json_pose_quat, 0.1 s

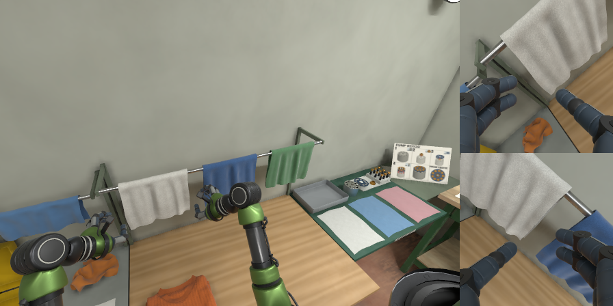R 693 -152 1336, 89 22 -40, 43 -68 59, 44, tips 0 -31 145, 12 30 147, -12 30 147. L 692 143 1336, 90 -21 -39, -42 -69 -59, 44, tips 0 31 145, 12 -30 147, -12 -30 147. Base. Head -22 30. Camera 119 -34 1872, 80 -33 -50, -38 -93 0
{"right": {"position": [0.693, -0.152, 1.336], "rotation": [0.124, 0.746, 0.377, 0.535], "gripper": 0.044, "thumb": [0.000, -0.031, 0.145], "index": [0.012, 0.030, 0.147], "middle": [-0.012, 0.030, 0.147]}, "left": {"position": [0.692, 0.143, 1.336], "rotation": [0.127, -0.746, 0.372, -0.538], "gripper": 0.044, "thumb": [0.000, 0.031, 0.145], "index": [0.012, -0.030, 0.147], "middle": [-0.012, -0.030, 0.147]}, "base": [0.000, 0.000, 0.000], "head": [-0.386, 0.524]}

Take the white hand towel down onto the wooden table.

{"right": {"position": [0.705, -0.152, 1.351], "rotation": [0.161, 0.687, 0.434, 0.560], "gripper": 0.045, "index": [0.012, 0.031, 0.147]}, "left": {"position": [0.702, 0.143, 1.352], "rotation": [0.164, -0.688, 0.430, -0.562], "gripper": 0.045, "middle": [-0.012, -0.031, 0.147]}, "head": [-0.384, 0.525]}
